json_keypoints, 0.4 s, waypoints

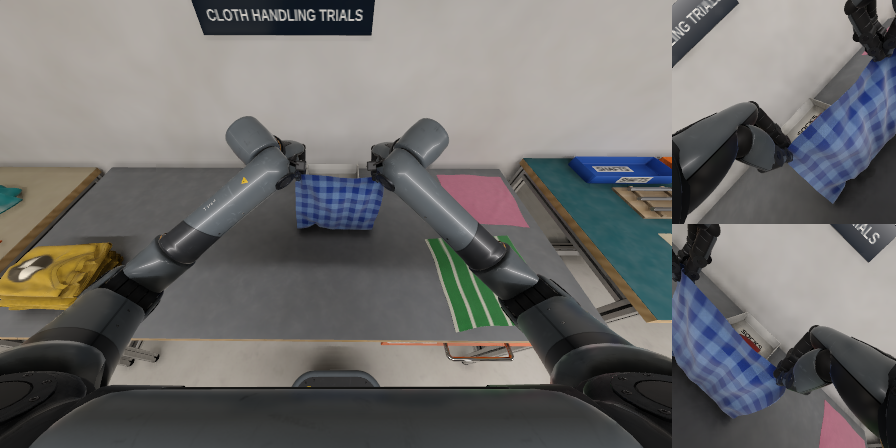R 614 -116 1050, 13 2 -99, 97 20 13, 0, tips 15 43 123, 24 48 124, 6 50 125, -13 48 121. L 621 103 1050, 14 -3 -99, -95 28 -14, 0, tips 16 -41 123, 24 -51 125, 6 -46 124, -13 -47 121. Base. Head 0 52. Camera 126 0 1461, 62 0 -79, 0 -100 0
{"right": {"points": [598.1, -118.2, 1168.6, 604.2, -117.5, 1048.3, 623.6, -113.6, 1051.0], "thumb": [14.8, 42.7, 123.4], "index": [23.6, 48.1, 124.1], "middle": [5.6, 49.7, 125.3], "ring": [-12.6, 47.8, 120.8]}, "left": {"points": [604.5, 107.1, 1168.7, 611.8, 105.8, 1048.5, 630.8, 100.2, 1051.4], "thumb": [16.2, -41.2, 123.3], "index": [23.8, -50.7, 125.0], "middle": [5.6, -46.1, 123.7], "ring": [-12.6, -47.4, 121.2]}, "base": [0.0, 0.0, 0.000], "head": [-0.002, 0.908]}

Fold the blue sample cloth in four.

{"right": {"points": [563.6, -117.2, 1137.7, 566.9, -116.5, 1017.3, 586.4, -112.8, 1019.5], "thumb": [22.2, 78.3, 103.6], "index": [21.6, 27.0, 112.4], "middle": [5.6, 36.6, 117.8], "ring": [-13.1, 47.7, 120.9]}, "left": {"points": [571.0, 107.7, 1138.4, 575.6, 107.4, 1018.1, 594.7, 101.9, 1020.5], "thumb": [21.9, -76.2, 104.3], "index": [21.7, -26.0, 112.8], "middle": [5.6, -36.6, 118.2], "ring": [-13.1, -47.3, 121.2]}, "head": [0.000, 0.908]}
